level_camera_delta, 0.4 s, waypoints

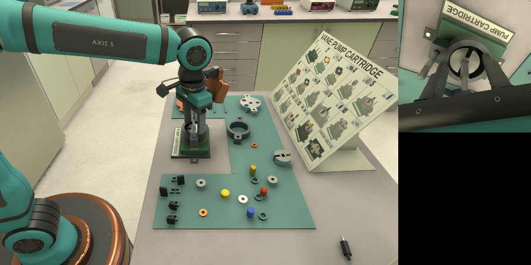R -20 422 563, 0 100 0, -59 0 81, 56. Camera 496, -1 63 78, 100 1 0

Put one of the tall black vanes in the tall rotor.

R498438496500502500500
